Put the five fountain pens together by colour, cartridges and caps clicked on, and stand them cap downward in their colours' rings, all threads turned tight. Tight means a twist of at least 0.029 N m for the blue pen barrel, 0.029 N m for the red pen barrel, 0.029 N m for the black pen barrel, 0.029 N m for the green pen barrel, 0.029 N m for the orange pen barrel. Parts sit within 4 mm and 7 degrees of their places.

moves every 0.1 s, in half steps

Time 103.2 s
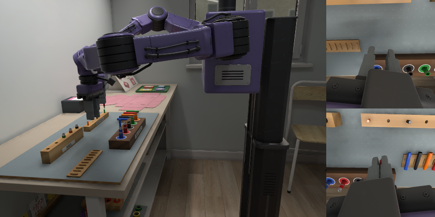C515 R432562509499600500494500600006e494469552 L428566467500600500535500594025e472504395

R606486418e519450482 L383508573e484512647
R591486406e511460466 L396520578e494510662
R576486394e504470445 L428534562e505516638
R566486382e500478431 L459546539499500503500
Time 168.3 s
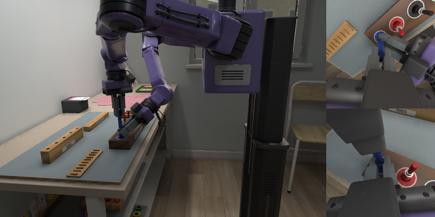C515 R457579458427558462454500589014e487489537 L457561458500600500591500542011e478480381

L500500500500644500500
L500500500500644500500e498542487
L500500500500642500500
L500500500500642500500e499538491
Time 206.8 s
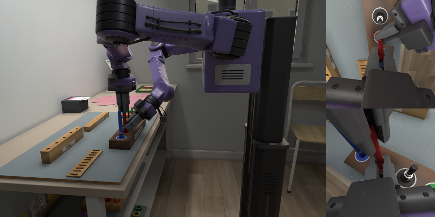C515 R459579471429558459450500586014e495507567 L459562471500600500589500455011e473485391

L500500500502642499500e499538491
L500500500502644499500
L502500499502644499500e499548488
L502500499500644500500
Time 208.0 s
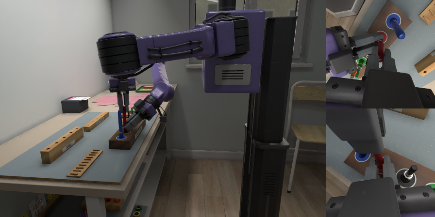C515 R459579471429558459450500586014e495507567 L460562471500600500402500480011e474504388

L500500500500642500500e506540501
L500500500500618500500
L502500499500574500500
hold
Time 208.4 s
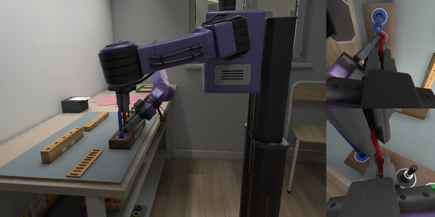C515 R459579471429558459450500586014e495507567 L460562471500600500408500540011e474509389

hold
L500500500499502498500
hold
hold
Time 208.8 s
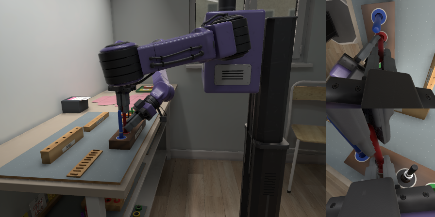C515 R459579471430558459450500586014e495507567 L460562471500600500409500542011e474510389

L500500500500500500510
hold
hold
hold
L500500500500492500500
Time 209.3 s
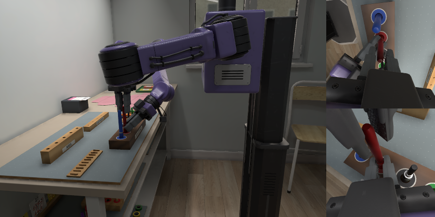C515 R459579471429558459450500586014e495507567 L459562471500600500409500542021e474510389

L500500500500454500500
L500500500500410500500e497480499
L500500500500374500500
L500498500500360500500e496468501
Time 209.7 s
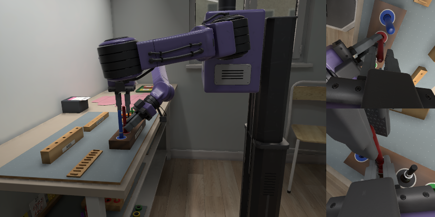C515 R459579471429558459450500586014e495507567 L460562471500600500400500493021e474507388

L500500500500358500500
L502500499500358500500e497468502
L500500500500358500500
L500498500500356500500e496464505
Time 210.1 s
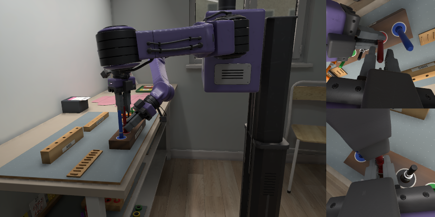C515 R459579471429558459450500586014e495507567 L460562471500600500437500423021e473501388

L500498500500356500500
L500500500499356498500e498468504
L500498500499358498500
L500500500499358498500e499468506
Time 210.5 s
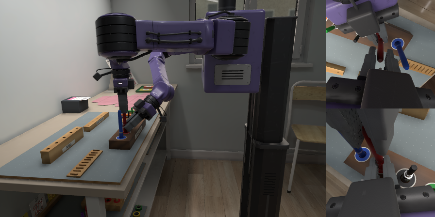C515 R459579471429558459450500586014e495507567 L459562471501600500514500401021e473495389

L502500499500358500500
L500500500500356500500e501462509
L500498500500356500500e503458508
L500500500500356500500e502462511
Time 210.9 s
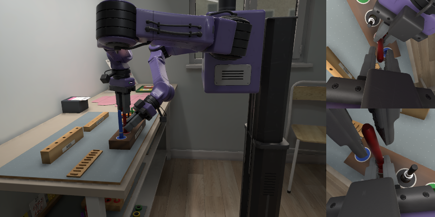C515 R459579471429558459450500586014e495507567 L459562471500600500582500443021e473488390

L500498500500358500500
L501500502499358498500e503460515
L500500500499358498500e504460517
L500500500499356498500e504464514
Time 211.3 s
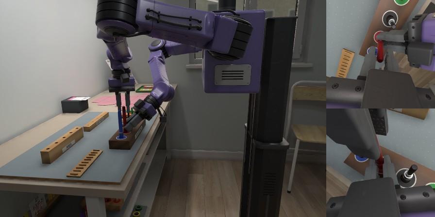C515 R459579471429558459450500586014e495507567 L460562471500600500598499522021e474481392

L500498500500356500500
L500498500500364500500e507460517
L500500500500404500500
L502500499500448500500
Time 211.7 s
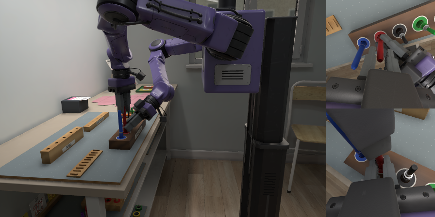C515 R459579471429558459450500586014e495507567 L460562471500600500560500580021e475475395

L500500500
L500500500500496500485
hold
hold
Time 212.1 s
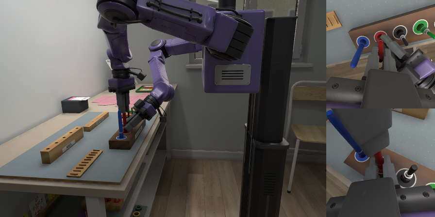C515 R459579471429558459450500586014e495507567 L460562471500600500557500582012e475474395

hold
L500500500500508500500
L500500500500546500500
L500500500500590500500e494530487
L500500500500626500500
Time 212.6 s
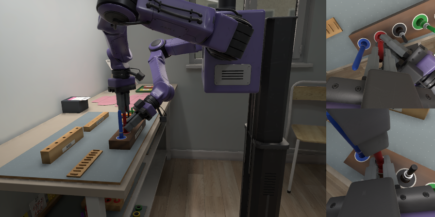C515 R459579471429558459450500586014e495507567 L460562471500600500573500569012e474476395

L500500500500640500500e492548481
L500500500500642500500
L500500500500642500500e495548484
L500500500500642500500
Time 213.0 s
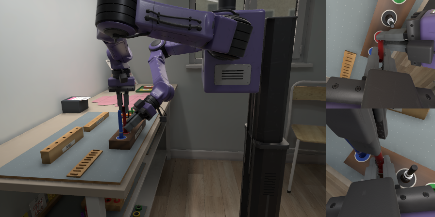C515 R459579471429558459450500586014e495507567 L459562471500600500600500495012e473483392

L500500500500644500500e497546485
L500500500500644500500
L502500499500644500500e499540491
L502500499500642500500
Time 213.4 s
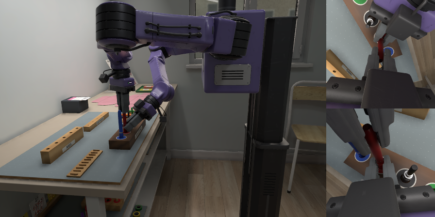C515 R459579471429558459450500586014e495507567 L459562471500600500564500423012e473490390

L500500500502642499500e501540490
L500500500500642500500
Re500498500 L500500500500644500500e501542494
L500500500500644500500
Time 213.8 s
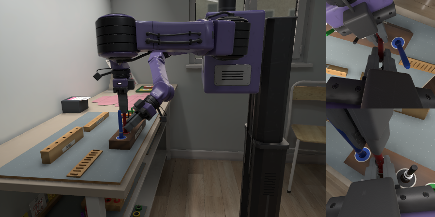C515 R459579471429558459450500586014e495507567 L459562471500600500488500401012e473496389

L500500500500644500500e502540496
L500500500500642500500
L500500500500642500500e503538498
L500500500500642500500
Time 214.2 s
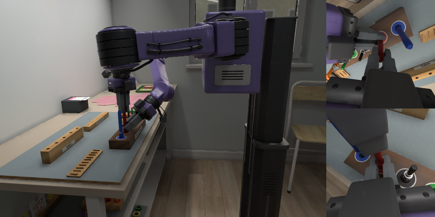C515 R459579471429558459450500586014e495507567 L460562471500600500419500442012e473502389

L500500500500644500500e504538499
L500500500500644500500
L502500499500636500500e507542500
L500500500500598500500
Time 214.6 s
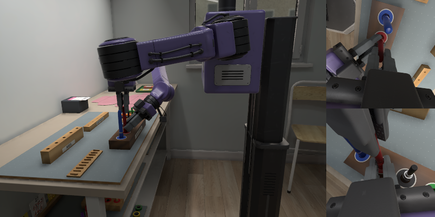C515 R459579471429558459450500586014e495507567 L459562471500600500402500520012e474508389

hold
hold
hold
L500500500500500500500
hold
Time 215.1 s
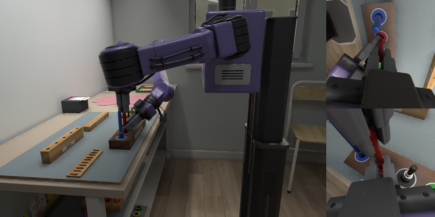C515 R459579471429558459450500586014e495507567 L459562471500600500409500542012e475510389

L500500500500500500510
hold
hold
hold
L502500499500478500500
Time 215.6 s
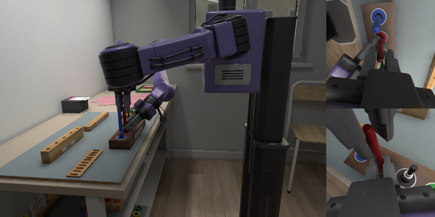C515 R459579471429558459450500586014e495507567 L459562471500600500409500542022e475510389

L502500499500436500500
L500500500500396500500e496474498
L500500500500374500500
L500500500500366500500e496470501
